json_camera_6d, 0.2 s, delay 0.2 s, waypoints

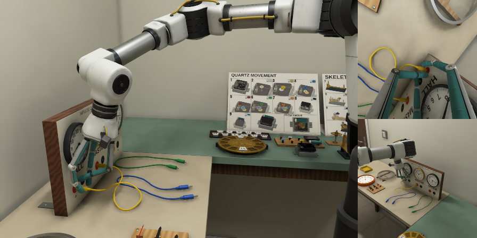R -233 175 749, -27 92 30, -95 -30 7, 33, tips 0 28 181, 19 8 199, -19 9 199. Camera 433, 0 -96 -27
{"arm": {"position": [-0.233, 0.175, 0.749], "rotation": [-0.158, 0.260, -0.953, -0.950, -0.303, 0.075], "gripper": 0.033, "thumb": [0.000, 0.028, 0.181], "index": [0.019, 0.008, 0.199], "middle": [-0.019, 0.009, 0.199]}}

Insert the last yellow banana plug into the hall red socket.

{"arm": {"position": [-0.232, 0.177, 0.749], "rotation": [-0.157, 0.260, -0.953, -0.935, -0.350, 0.059], "gripper": 0.032, "thumb": [0.000, 0.028, 0.181], "index": [0.017, 0.010, 0.199], "middle": [-0.017, 0.009, 0.200]}}
